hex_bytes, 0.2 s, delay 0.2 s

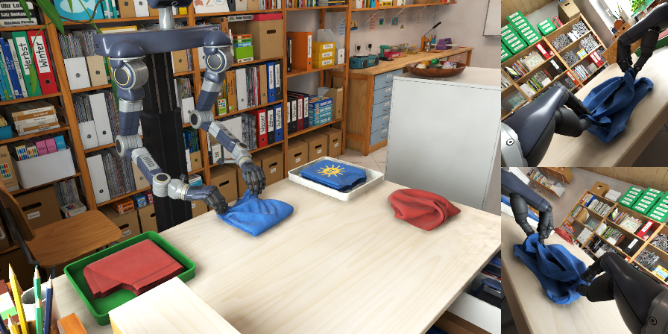R -136 672 1234, 60 79 -13, 78 -61 -16, 0, tips 17 39 125, 21 52 126, 8 50 127, -13 47 122, -28 49 110. L -23 671 1360, 19 79 -59, -24 62 75, 0, tips 15 -37 124, 21 -51 126, 5 -50 125, -13 -47 122, -28 -49 109. Base. Camera 717, -2 38 92, 100 5 0

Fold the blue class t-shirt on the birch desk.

800800800800800800FF6800800800800800800800800800800800800800800800800800800800800800FFF800800800800800800800800800800800800800800800800800800
